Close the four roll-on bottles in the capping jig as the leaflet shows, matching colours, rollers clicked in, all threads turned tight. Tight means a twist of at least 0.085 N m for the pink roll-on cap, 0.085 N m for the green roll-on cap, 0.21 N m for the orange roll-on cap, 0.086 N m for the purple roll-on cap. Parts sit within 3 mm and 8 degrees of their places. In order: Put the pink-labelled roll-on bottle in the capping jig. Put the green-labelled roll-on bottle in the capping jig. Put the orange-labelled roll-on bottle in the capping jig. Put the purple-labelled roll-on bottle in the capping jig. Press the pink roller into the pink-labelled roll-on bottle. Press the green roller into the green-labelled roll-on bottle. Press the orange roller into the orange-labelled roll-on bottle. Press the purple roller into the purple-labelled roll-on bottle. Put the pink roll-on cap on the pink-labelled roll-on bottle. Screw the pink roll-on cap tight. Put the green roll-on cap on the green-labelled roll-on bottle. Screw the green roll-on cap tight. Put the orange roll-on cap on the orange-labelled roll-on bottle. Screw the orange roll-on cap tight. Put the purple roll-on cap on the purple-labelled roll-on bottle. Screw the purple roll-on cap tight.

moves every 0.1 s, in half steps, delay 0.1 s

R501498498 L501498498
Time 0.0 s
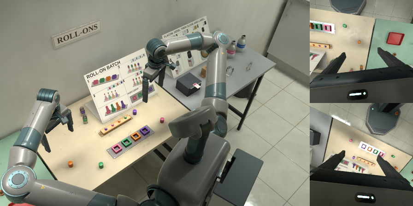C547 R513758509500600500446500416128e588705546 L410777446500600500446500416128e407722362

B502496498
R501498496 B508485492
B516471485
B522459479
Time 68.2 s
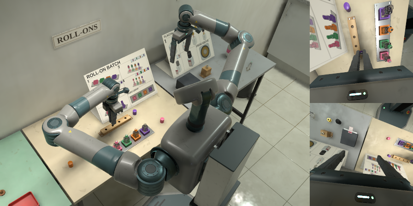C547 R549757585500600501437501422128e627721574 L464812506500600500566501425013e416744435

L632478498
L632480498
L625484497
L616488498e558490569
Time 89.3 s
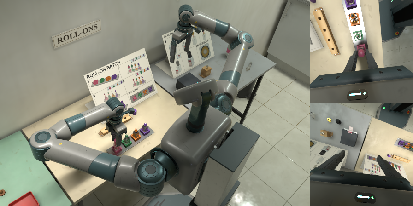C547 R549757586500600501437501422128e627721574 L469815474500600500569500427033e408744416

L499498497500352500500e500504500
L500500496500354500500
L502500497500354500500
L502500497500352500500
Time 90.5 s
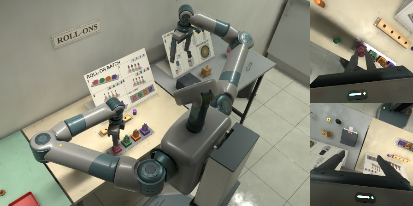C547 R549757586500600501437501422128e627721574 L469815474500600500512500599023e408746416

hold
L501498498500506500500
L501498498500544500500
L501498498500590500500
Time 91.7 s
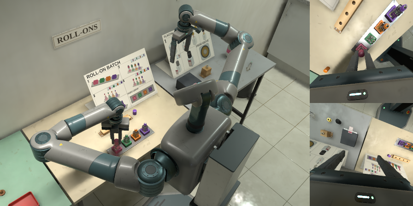C547 R549757586500600501437501422128e627721574 L469815474500600500600500490023e408746416

L499500497502648501500e500490500
L499500497502648501500
L499500497502648501500
L499500497500648500500
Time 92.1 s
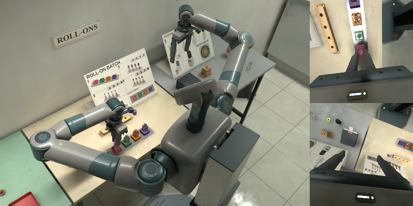C547 R550757586500600500437500422128e627721574 L469816474500600500558500419023e408744416

L499500497500648500500
L501500498500648500500e501494503
L501500498502648501500
L501500498502648501500
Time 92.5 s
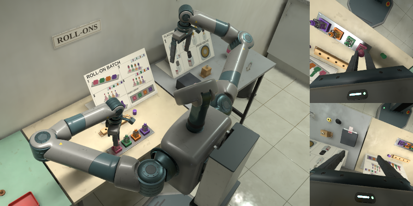C547 R549757586500600501437501422128e627721574 L469816474501600500477500403023e408744416

L501500498502648501500
L501500498502648501500e503494504
L501500498502650501500
L501502498500652500500
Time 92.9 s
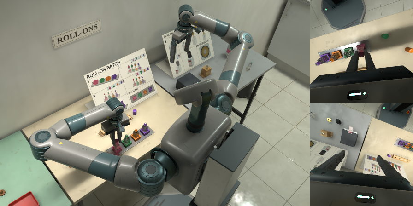C547 R549757586500600501437501422128e627721574 L469816474500600500413500451023e408743416

L501502498500648500500
L499502497500612500500
L499500497500566500500e500496500
hold
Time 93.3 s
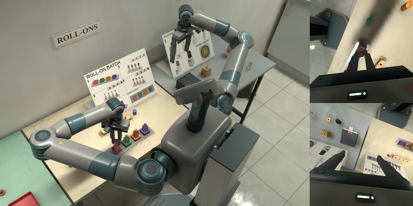C547 R549757586500600501437500422128e627721574 L469816475500600500403500524023e408743416

L500500496
hold
hold
L500500496500504500513
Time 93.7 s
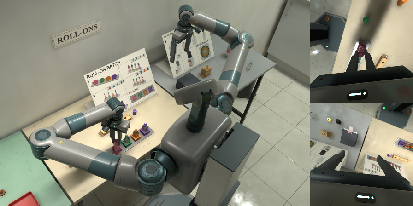C547 R549757586500600501437500422128e627721574 L469816475500600500405500530023e408742416

hold
hold
hold
hold
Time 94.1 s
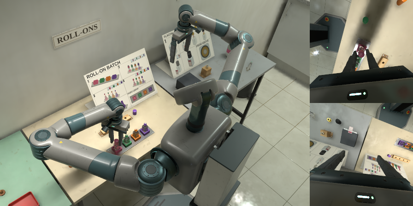C547 R549757585500600501437501422128e627721574 L469816474500600500405500531036e408742416

hold
L499472497502492501500
L494450490502478501505
L479442468500440500500
L463456443500402500500e481466423
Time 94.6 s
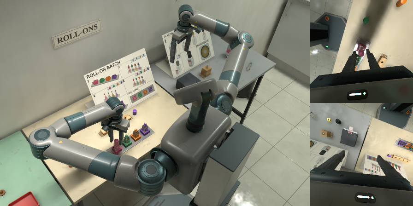C547 R549757586500600500437501422128e627721574 L469813474500600500404500528041e408740415

L450474422500374500500
L443490413500362500507
L441506412500358500500
L445522417501356498500e488516381
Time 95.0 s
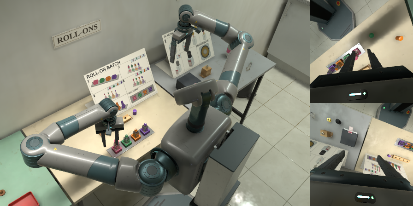C547 R549757585500600501437500422128e627721574 L462807464500600500406500466048e405735401

L454546426499356497500e495530401
Re497496501 L464566441498362499500e498542421
L477576460498392499500e498550453
L488572477500426500500
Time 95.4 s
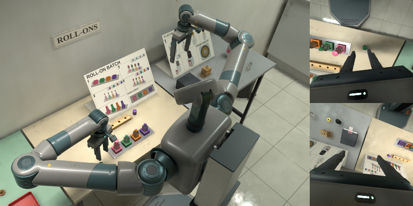C547 R549757585500600501437500422128e627721574 L454813451500600500461500408048e403740383

L494548490500460500500
hold
hold
hold
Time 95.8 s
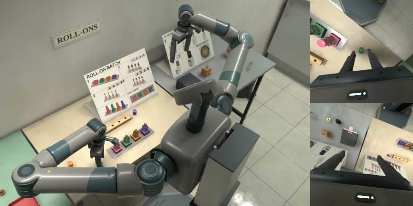C547 R549757586500600501437501422128e627721574 L452823449501600500494500400048e403746380

hold
L501518498
L504536497
L504544497
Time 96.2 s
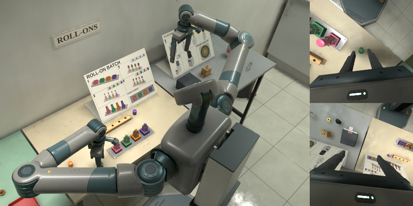C547 R549757585500600501437501422128e627721574 L452824449500600500494500400048e403746380

L502540497
L501524498
L501512498
hold
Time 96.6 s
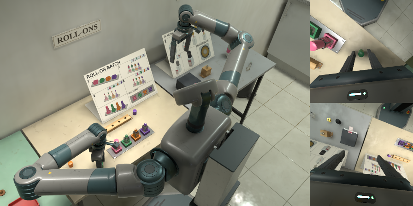C547 R549757586500600501437501422128e627721574 L452831449501600500494500400048e404751380

hold
L499500497502500501460
L499500497502500501460
L499498497500500500463
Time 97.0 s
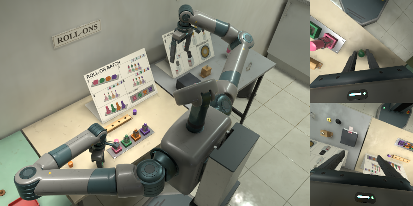C547 R549757586500600501437501422128e627721574 L452831449500600500494500400024e404751380

hold
L501498498
hold
hold
L501474498502482501500
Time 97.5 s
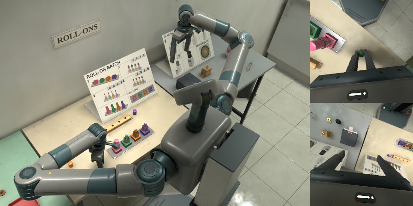C547 R549757586500600501437501422128e627721574 L452831449500600500494500400023e404751380

L501448498500458500500
L502420501500424500500e497454501
L509404505500398500500e498444512
L519400520500380500500e499438534
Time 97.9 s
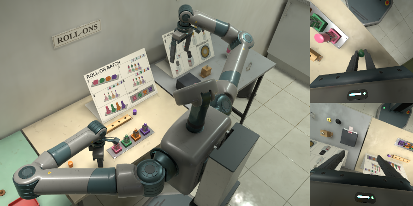C547 R549757585500600501437501422128e627721574 L452824449500600500514500401023e403748380

L532406534500374500500e500442557
L543426549498372499500e503452584
L555442562501372498500e510456602
L560462572500374500500e514466615
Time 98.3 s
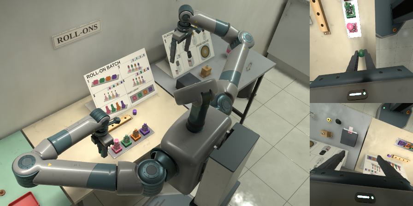C547 R549757585500600501437501422128e627721574 L456809454500600500574500433023e403738388

L565476577500374500500e520474621
L568486579501374498500e525478619
L569490582503372499500e532480619
L570494580503372499500e537482614
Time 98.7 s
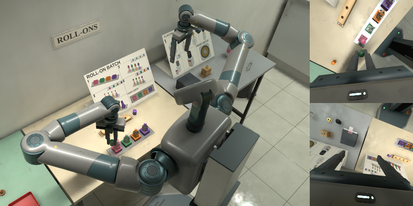C547 R549757586500600501437501422128e627721574 L467804467500600499600500500023e406733408

L568498579502376501500e541486612
L559504567500396500500e539492595
L548510554500422500500
L532516534503452499500
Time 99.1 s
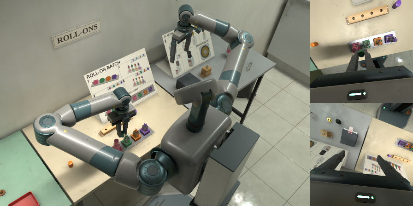C547 R549757586500600501437501422128e627721574 L478804480500600499577501564023e413730426

L516518516
L505516503
L501510498
hold
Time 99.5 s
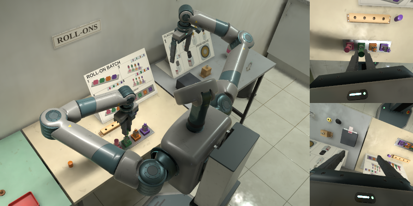C547 R549757586500600501437501422128e627721574 L482806485500600500561500579023e415731432

hold
hold
hold
hold
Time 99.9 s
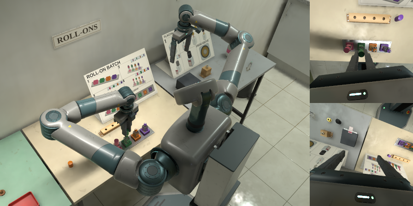C547 R549757586500600501437500422128e627721574 L482807485500600500562500579023e415731432

hold
L499508497
L501518498
L501526498
L501528498
L501528498
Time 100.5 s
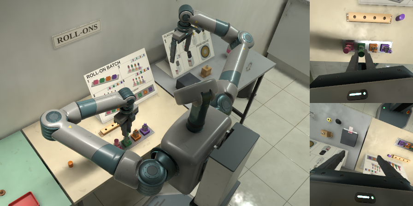C547 R549757586500600501437501422128e627721574 L482810485500600500562500579023e415733432

L499528497500508500500
L499518497500548500500
L501510498500592500500
L501504498500626500500e503500504
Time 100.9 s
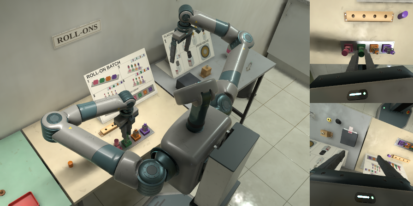C547 R549757586500600501437501422128e627721574 L481814485500600500567500574023e415736433

L501504498500642500500
L499504497500648500500
L499504497500648500500
L499504497500648500500
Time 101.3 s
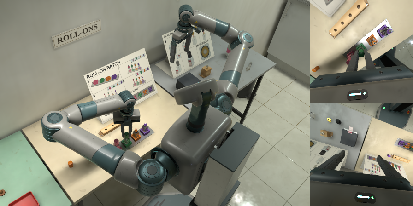C547 R549757585500600501437501422128e627721574 L482814485500600500600500508023e415736433

L499504497500648500500e500504500
L500504496500650500500
L500504496500650500500
L500504496500650500500e500502500
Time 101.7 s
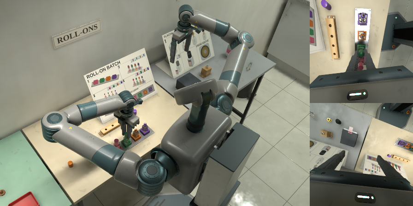C547 R549757585500600501437501422128e627721574 L482814485500600500572500431023e415737433

L499504497500648500500
L499504497500648500500
L499504497500648500500
L499504497500648500500e503504504
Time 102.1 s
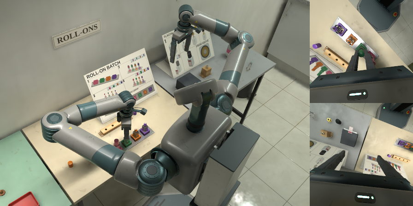C547 R549757585500600501437501422128e627721574 L482814485500600500495500400023e415737433

L499504497502650501500
L499504497502650501500
L499504497502650501500e502498501
L499504497500648500500
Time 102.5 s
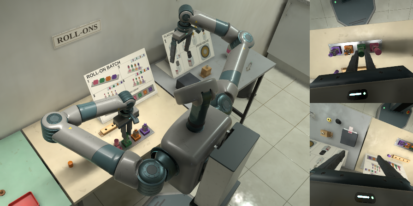C547 R549757585500600501437500422128e627720574 L482814485500600500422500438023e415737433

L499504497500648500500
L499504497502640501500
L499504497502602501500
hold
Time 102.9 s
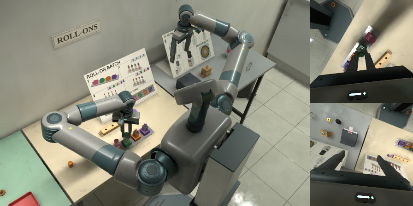C547 R549757586500600501437501422128e627721574 L481814485500600500401500517023e415736433

L499504497500522500500
hold
hold
hold
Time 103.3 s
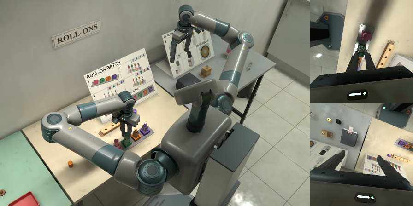C547 R549757585500600501437501422128e627721574 L481814485500600500409500540023e415737433

hold
L501504498500500500510
hold
hold
hold
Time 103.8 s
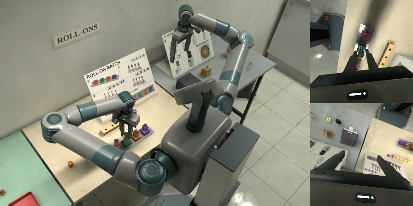C547 R549757586500600501437501422128e627721574 L481815485500600500409501541033e415737433

L500496496502474501500
L500496496502428501500e502492501
L499498497500388500500
L499498497500364500500
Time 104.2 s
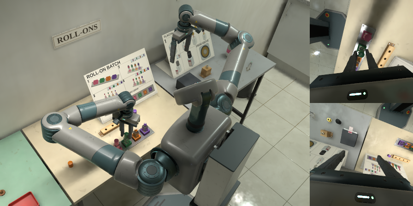C547 R549757586500600501437501422128e627721574 L481815485500600500404500528033e415737433

L501498498500356500500
L501498498500352500500
L501498498500352500500e498498499
L499498497500352500500
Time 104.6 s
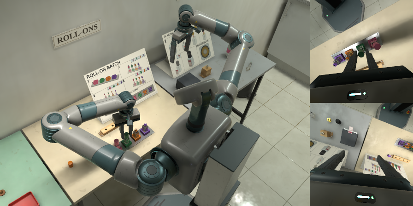C547 R549757586500600501437501422128e627721574 L481815485500600500413500450033e415737433

L499498497500352500500
L500498496501352498500
L502498497501352498500
L502498497500352500500e498498499
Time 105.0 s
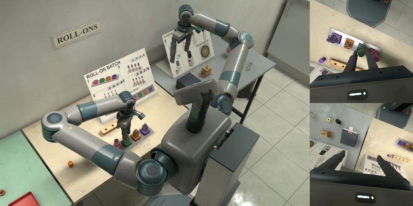C547 R549757586500600501437500422128e627721574 L481815485500600500480500402033e415737433

L501498498500352500500
L501498498500352500500
L501498498500352500500
L499498497500352500500
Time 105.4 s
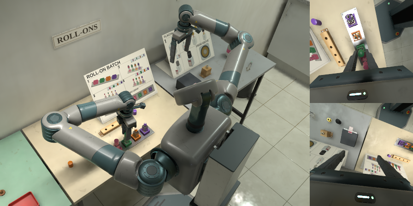C547 R549757586500600501437501422128e627721574 L481815485500600500561500421033e415737433

L499498497500352500500
L499498497500352500500e500498500
L501498498502352501500
L501498498502352501500
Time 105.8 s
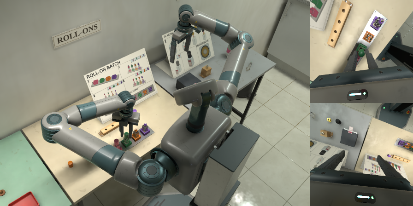C547 R549757586500600501437501422128e627721574 L481815485500600500600500493033e415737433

L502498497500352500500
L502498497500352500500e498498499
L499498497500352500500
L499498497500374500500
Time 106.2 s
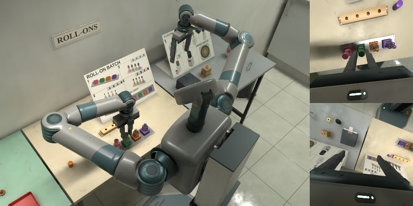C547 R549757586500600500437500422128e627721574 L481815485500600500571500571033e415737433

L501498498500418500500
L501498498500460500467
hold
hold
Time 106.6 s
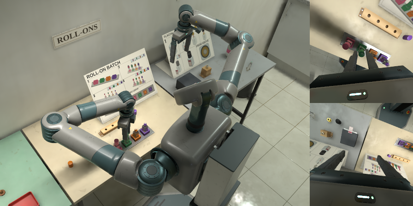C547 R549757586500600501437501422128e627721574 L481814485500600500522500598033e415737433

hold
L500500496500522500500
L500500496500566500500
L499500497500610500500e498502499
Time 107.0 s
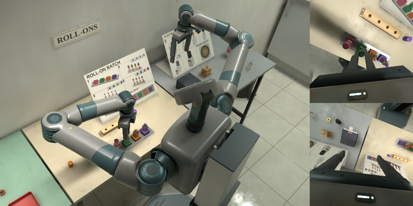C547 R549757586500600501437501422128e627721574 L481814485500600500523500597023e415737433

L501500498500636500500
L501500498500644500500
L502500497500646500500e498498499
L500500496500648500500
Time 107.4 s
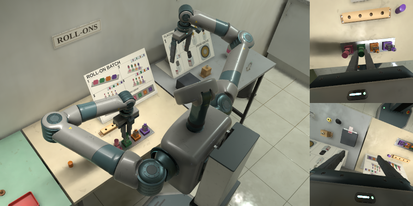C547 R549757586500600501437501422128e627720574 L481815485500600500579500561023e415737433

L500500496500648500500
L500500496500648500500
L499500497500648500500e500502500
L499500497500648500500
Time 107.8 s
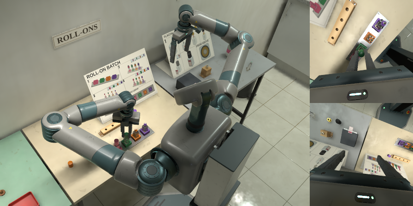C547 R549757586500600501437500422128e627721574 L481815485500600500598500481023e415737433

L499500497500648500500
L499500497500648500500e502498501
L499500497500648500500
L499500497499648502500
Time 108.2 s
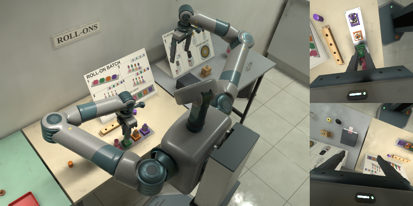C547 R549757586500600501437501422128e627721574 L481815485500600501550500414023e415737433

L499502497499648502500
L499502497499648502500e503500506
L499502497499648502500
L499502497500648500500
